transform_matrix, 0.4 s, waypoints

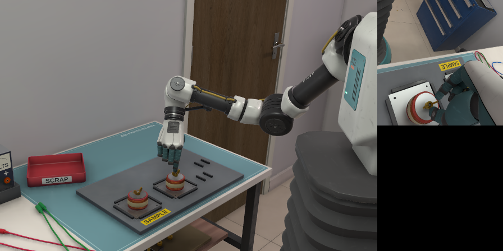R 445 -329 90, 0 0 -100, 0 100 0, 5, tips 15 33 125, 15 61 126, 7 44 75, -10 40 66, -22 39 60. Base. Camera 370 887 719, 3 -93 -38, -100 -6 5
matrix: -1.000 0.002 0.002 0.445 0.002 1.000 -0.002 -0.329 -0.002 -0.002 -1.000 0.090; gripper: 0.005; thumb: 0.015 0.033 0.125; index: 0.015 0.061 0.126; middle: 0.007 0.044 0.075; ring: -0.010 0.040 0.066; little: -0.022 0.039 0.060
base: 0.000 0.000 0.000

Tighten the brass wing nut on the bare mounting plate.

matrix: -0.996 0.093 -0.003 0.445 0.093 0.996 0.007 -0.328 0.004 0.007 -1.000 0.074; thumb: 0.015 0.033 0.124; ring: -0.010 0.040 0.067
